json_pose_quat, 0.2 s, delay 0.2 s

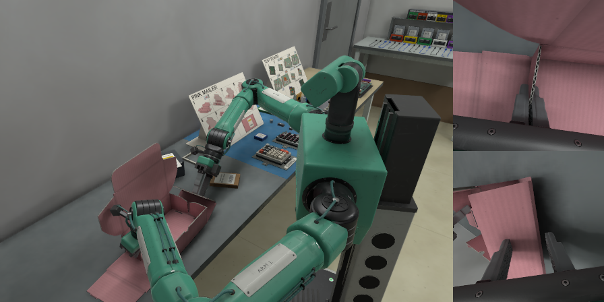R 484 -46 65, 22 67 -71, -23 -67 -70, 48. L 609 236 36, 35 -15 -93, -39 -92 0, 2. Base. Camera 215 869 812, 15 -84 -52, -98 -18 0
{"right": {"position": [0.484, -0.046, 0.065], "rotation": [0.376, -0.912, 0.150, -0.060], "gripper": 0.048}, "left": {"position": [0.609, 0.236, 0.036], "rotation": [0.039, 0.962, -0.197, 0.188], "gripper": 0.002}, "base": [0.000, 0.000, 0.000]}

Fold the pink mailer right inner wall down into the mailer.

{"right": {"position": [0.494, -0.019, 0.069], "rotation": [0.349, -0.923, 0.151, -0.057]}, "left": {"position": [0.611, 0.237, 0.031], "rotation": [0.038, 0.963, -0.196, 0.183], "gripper": 0.000}}
